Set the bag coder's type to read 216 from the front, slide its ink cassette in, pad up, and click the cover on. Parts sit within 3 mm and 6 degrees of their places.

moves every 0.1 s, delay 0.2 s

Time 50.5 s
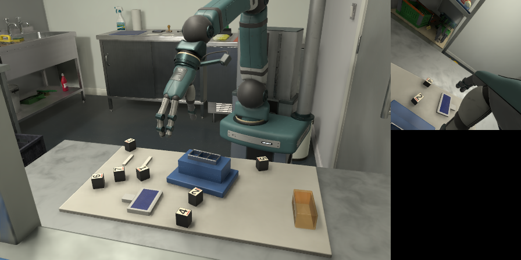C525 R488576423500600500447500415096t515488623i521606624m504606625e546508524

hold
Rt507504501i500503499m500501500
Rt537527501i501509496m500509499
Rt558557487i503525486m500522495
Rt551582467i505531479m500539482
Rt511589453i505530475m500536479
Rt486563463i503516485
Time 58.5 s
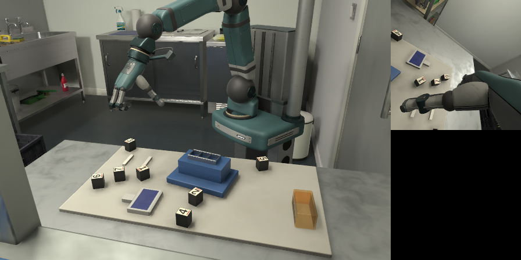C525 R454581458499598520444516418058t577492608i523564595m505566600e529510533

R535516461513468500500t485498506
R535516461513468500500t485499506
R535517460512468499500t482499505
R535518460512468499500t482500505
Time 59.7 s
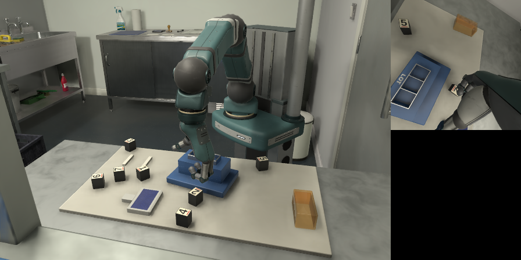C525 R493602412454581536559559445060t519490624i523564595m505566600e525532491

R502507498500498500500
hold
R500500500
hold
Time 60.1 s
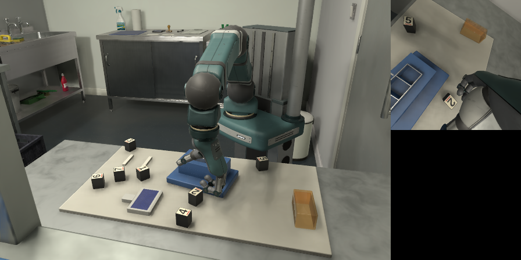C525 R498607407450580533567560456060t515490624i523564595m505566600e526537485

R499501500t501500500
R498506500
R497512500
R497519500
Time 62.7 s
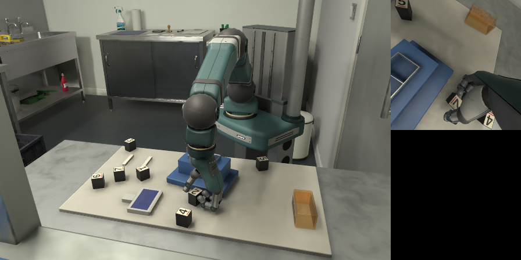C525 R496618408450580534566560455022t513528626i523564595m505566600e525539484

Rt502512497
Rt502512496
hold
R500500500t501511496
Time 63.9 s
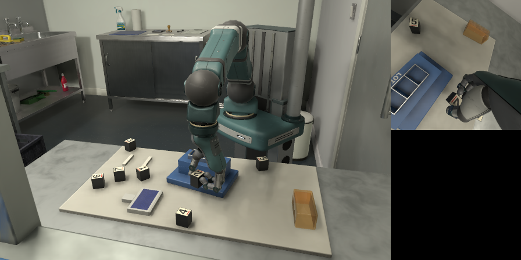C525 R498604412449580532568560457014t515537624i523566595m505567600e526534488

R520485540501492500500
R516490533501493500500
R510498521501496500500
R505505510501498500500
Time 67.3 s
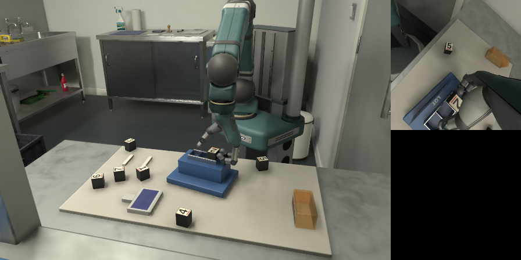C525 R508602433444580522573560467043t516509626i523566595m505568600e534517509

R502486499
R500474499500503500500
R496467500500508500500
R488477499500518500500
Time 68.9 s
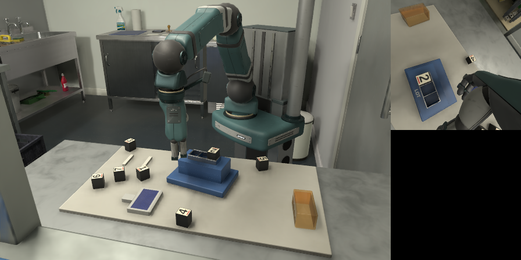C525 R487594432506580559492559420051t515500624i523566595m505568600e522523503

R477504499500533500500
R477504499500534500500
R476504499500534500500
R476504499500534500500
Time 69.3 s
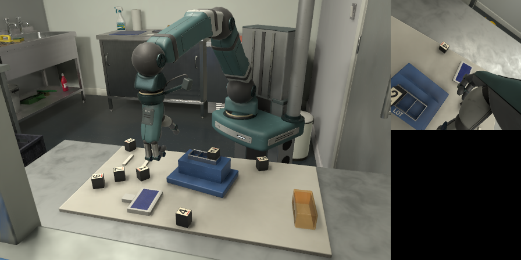C525 R478596431534580549455560434051t515500624i523566595m505568600e516526502

R476504500500534500500
R477504500500534500500
R477504500499534500500
R476504500499533500500
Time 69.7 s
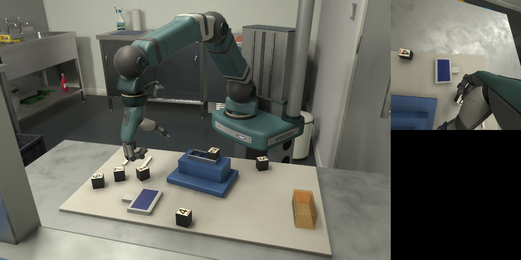C525 R468597430554580527428560464051t515500624i523566595m505568600e511529501

R476504499500533500500
R476504499500534500500
R476504500500534500500
R475504500500534500500
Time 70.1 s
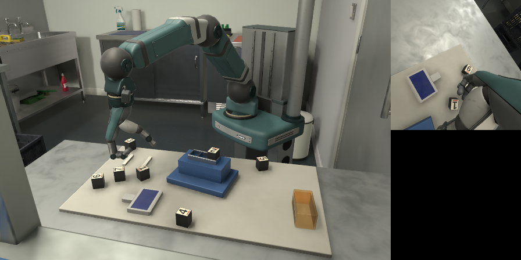C525 R458599428560580497420560503051t515500624i523566595m505568600e506531501

R475505500500534500500
R476504499500534500500
R476504500500534500500
R475504499500534500500
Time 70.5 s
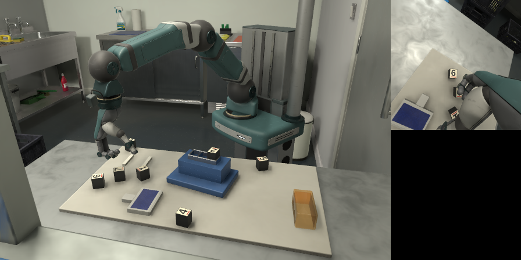C525 R446601427549580465435560546051t515500624i523566595m505568600e500536500

R476505499500533500500
R478505500500531500500
R481505500500526500500
R488508499500517500500
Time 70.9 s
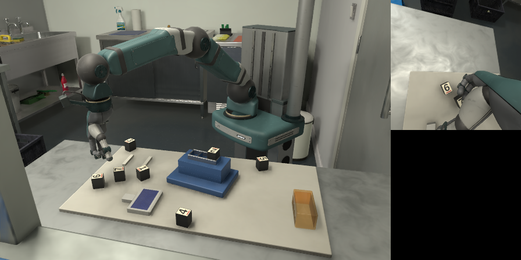C525 R436603426530580448460560569051t515500624i523566595m505568600e497540499

R495510499500508500500
R499507500
hold
hold
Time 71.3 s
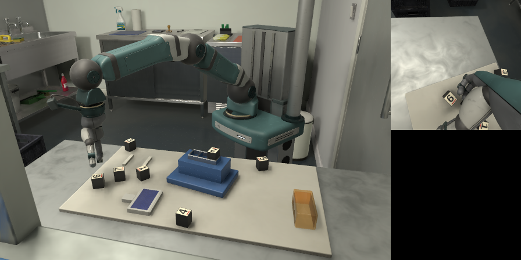C525 R430607425515580442481560578051t515500624i523566595m505568600e494544497

R500500500
R500501500
R499506500
R499512501500501500500
R499520501
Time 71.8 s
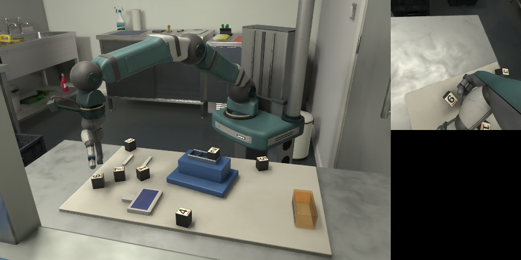C525 R430607425515580442480560577051t515500624i523566595m505568600e494544498

R500525500
R501521499
R501513497
hold
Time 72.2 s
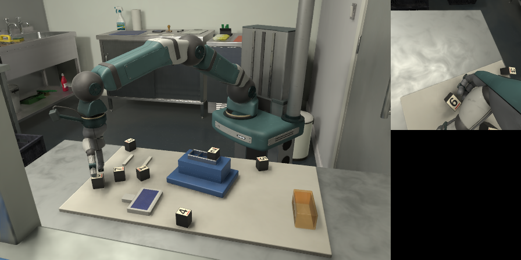C525 R430616425515580442481560578051t515500624i523566595m505568600e493546497

R500502499
hold
hold
Rt499512500
Rt496510501
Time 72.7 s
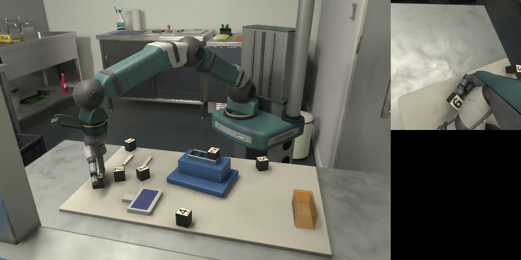C525 R430618424515580442481560578051t515500624i523566595m505568600e493546496

Rt496511501
Rt498511500
Rt500511500
Rt501511500
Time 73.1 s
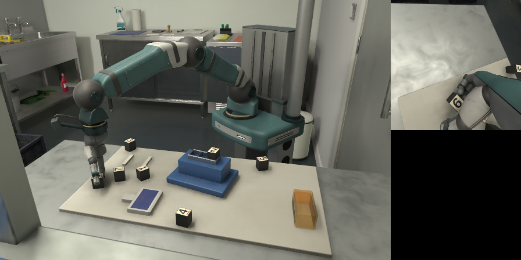C525 R430618424515580442481560578039t511513625i523566595m505568600e493546496

Rt501510499
Rt502510499
Rt502510498
Rt502510498
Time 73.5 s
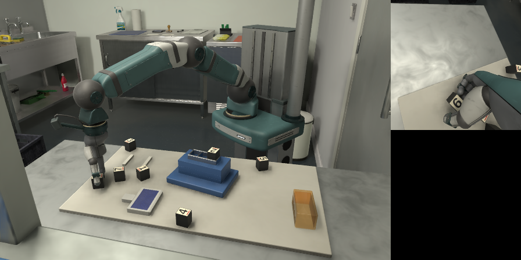C525 R430618425515580442481560578027t513524625i523566595m505568600e493546496

Rt502510498
Rt502510498
R500499500t502509498
R500493500t502510497
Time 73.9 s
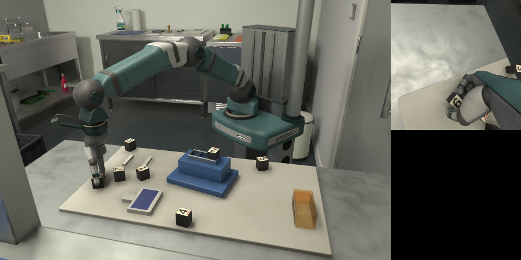C525 R430618425515580442481560578016t515536623i523566595m505568600e493546496

R501485501500499500500t501510497m500499500
R509475502499496501500
R519469503500493500500
R537473506500487500500
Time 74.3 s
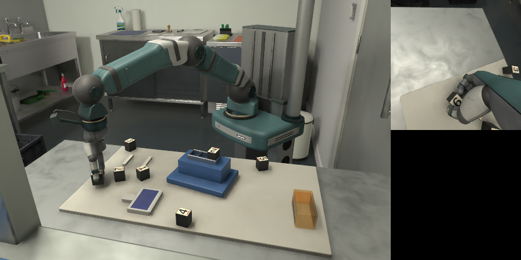C525 R431612425516580442479560577015t515538623i523567595m505569600e495543498

R552482508500481500500t501509497
R561485510500478500500
R561486510501477500500
R560488509501477500500
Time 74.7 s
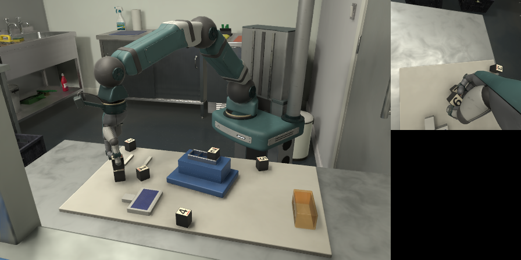C525 R448604428527580446463560571015t515538623i523567595m505569600e504532502

R561488509501476500500
R561487509501475500500
R560487509501475500500
R553489508501477500500
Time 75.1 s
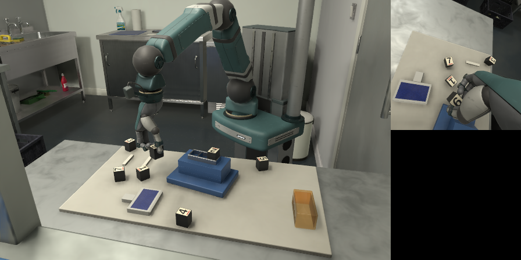C525 R478598433545580460439560552015t515538623i523567595m505569600e522517514

R544491507501480500500
R528499504501487500500
R514507502500494500500
hold
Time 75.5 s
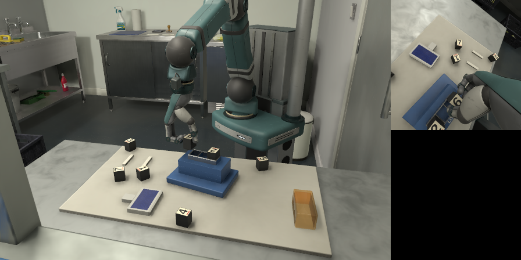C525 R497594436554580474428560534015t515538623i523567595m505569600e529514520

R501502500
R500500500
hold
hold
R500503500501499499500
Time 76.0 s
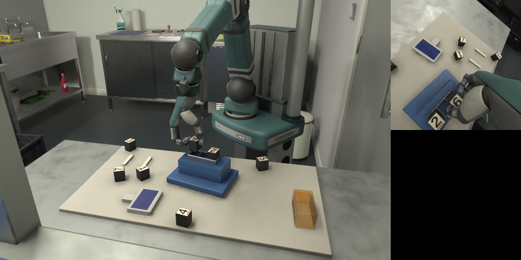C525 R499597437555580475427560532015t515538623i523567595m505569600e530513521

R500507499
R500508499
R500507500
R500507501
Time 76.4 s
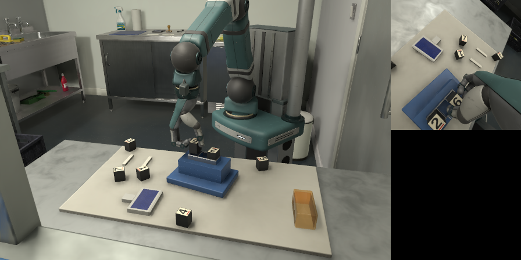C525 R499599436556580477427560532015t515538623i523567595m505569600e530514519

R499508501500500500500
R500507500
R500505500
hold
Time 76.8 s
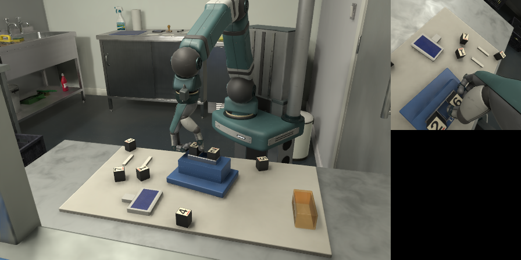C525 R499602437556580477427560532015t515538623i523567595m505569600e529514519

hold
hold
Rt503493501i500499500m500499500
Rt503490502i500499500
Rt504490502i500500501m500501500
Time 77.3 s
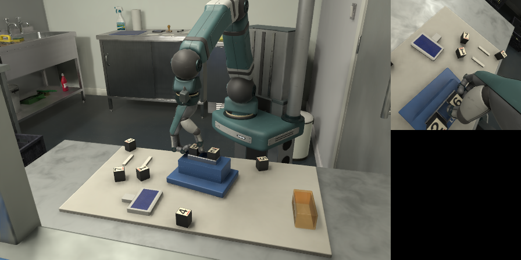C525 R499602437555580477427560532015t516538623i523567595m505569600e529514519

Rt503490501i500501500m500501500
Rt500491501
Rt498491501
Rt498491500
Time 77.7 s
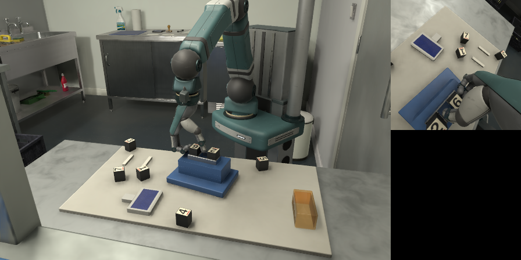C525 R499602437555580477427560532026t520526625i523567595m505569600e529514519

Rt498491500
Rt498491500
Rt498491500
Rt498491499
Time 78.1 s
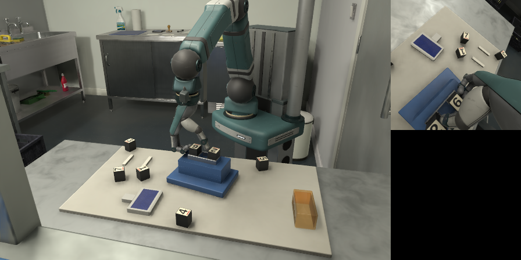C525 R499602437555580477427560532036t518517625i523567595m505569600e529514519

Rt498491499
R501499500t498491499
R500495500t499491499
R498490500500498500500t500491499
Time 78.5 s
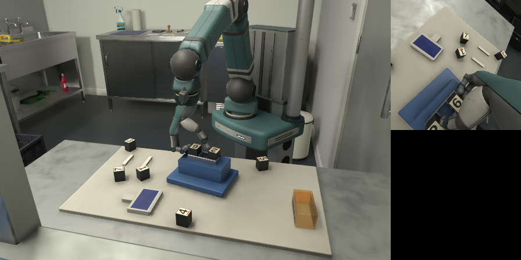C525 R498602437555580477427560532039t517514624i523567595m505569600e529514519

R496488500500491500500t500494500
R494490500500483500500t500496501
R492495499500475500500t499497501
R490499499500469500500t499498500
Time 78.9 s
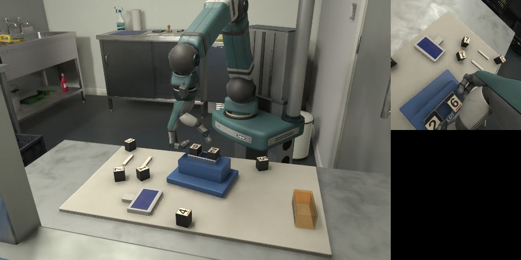C525 R497598437557580482424560525048t516505624i523567595m505569600e529514519

R489500499500467500500t500498500
R490500499500467500500t500498500
R491500499500467500500
R491501499500467500500
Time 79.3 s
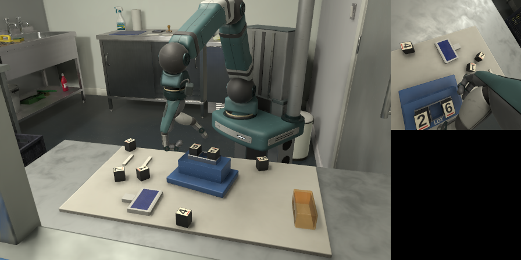C525 R493598437560580508421560490051t515502624i523567595m505569600e526516516

R490501499500467500500
R490501499500466500500
R491500499500466500500
R492500500500467500500
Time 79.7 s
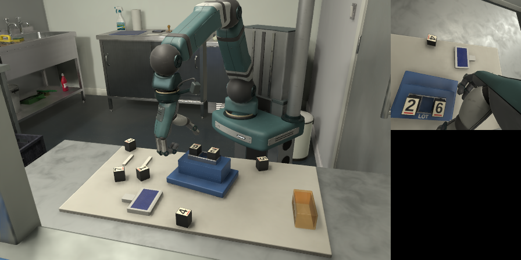C525 R489598438549580536436561453052t515500624i523567595m505569600e523518512

R491501500500467500500
R491501500500467500500
R491500500500467500500
R492500500500467500500
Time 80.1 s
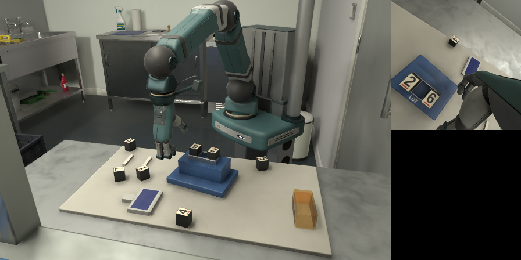C525 R484598439523579556470561426052t515500624i523567595m505569600e520521507

R491501500500466500500
R491501500500466500500
R491500500500467500500
R491500500500467500500
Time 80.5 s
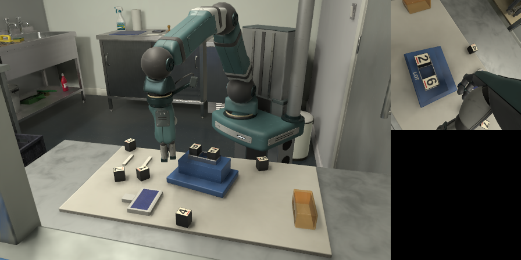C525 R479598439497580560504561420052t515500624i523567595m505569600e519522506

R491500500500467500500
R491500500500467500500
R491500501500466500500
R491501501500466500500
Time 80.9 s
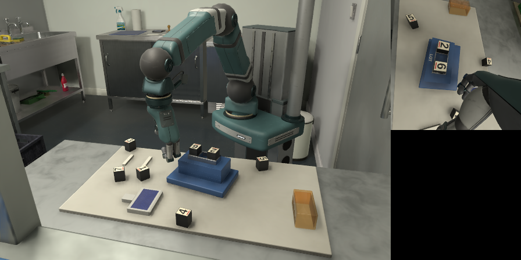C525 R474599438469580552541560432052t515500624i523567595m505569600e519523505

R490501501500467500500
R490500500500467500500
R490500500500467500500
R490500501500467500500
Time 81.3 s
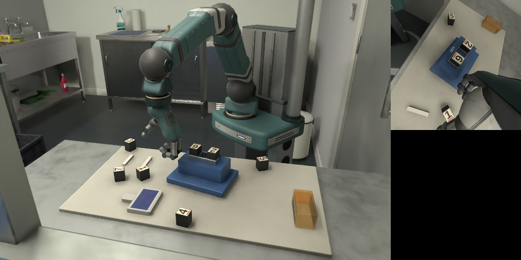C525 R469599438448580531569560460052t515500624i523567595m505569600e519523505

R490501501500467500500
R490501501500467500500
R489500500500466500500
R489500500500466500500
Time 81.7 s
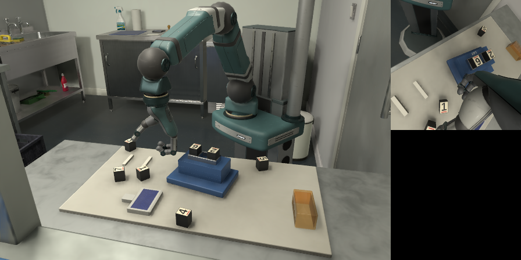C525 R464599437440580499580560502052t515500624i523567595m505569600e518522507

R489500501500467500500
R489502501500468500500
R491509500500473500500
R494516500500480500500
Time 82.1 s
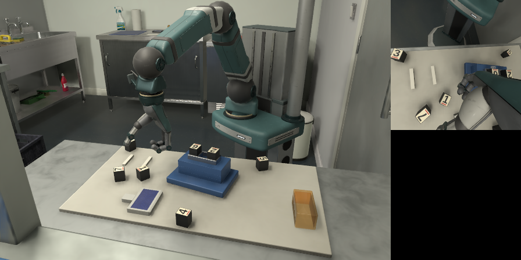C525 R460600436448580471570560539052t515500624i523567595m505569600e517522509

R496517500500489500500
R498515500500496500500
R500509500
hold
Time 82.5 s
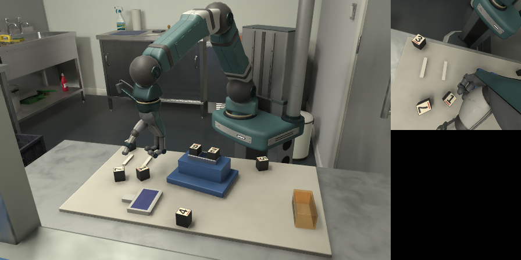C525 R458605435454580461561560552052t515500624i523567595m505569600e516522508

hold
hold
R500506500500499500500
R500513500
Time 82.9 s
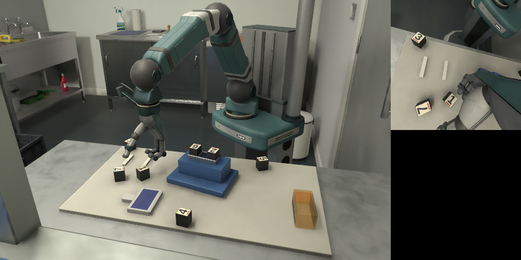C525 R458607435454580461561560552052t515500624i523567595m505569600e516523508

R500520500
R499524500
R498520499
R498513498
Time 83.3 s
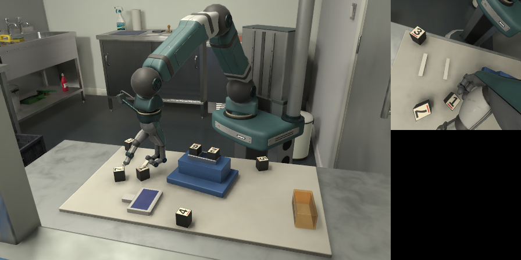C525 R458613435455580461560560553052t515500624i523567595m505569600e515524507

R499505499
hold
hold
hold
